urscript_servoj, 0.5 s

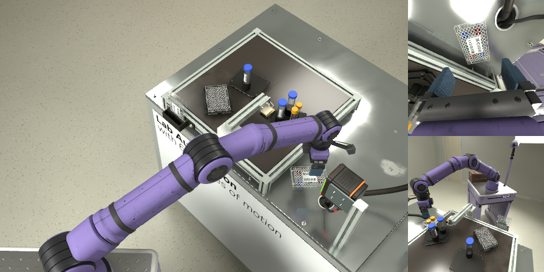R joints 60 62 -2 49 2 69 -151, 636 -796 131, 0 1 -100, -100 2 0, 94. Camera -214 -467 1475, 57 3 -82, 2 -100 -1
servoj([1.0499, 1.0811, -0.0308, 0.8615, 0.0303, 1.2087, -2.6287])
rq_move(0)

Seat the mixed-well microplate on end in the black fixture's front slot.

servoj([1.0757, 1.3047, -0.0151, 0.4684, 0.0139, 1.3685, -2.7024])
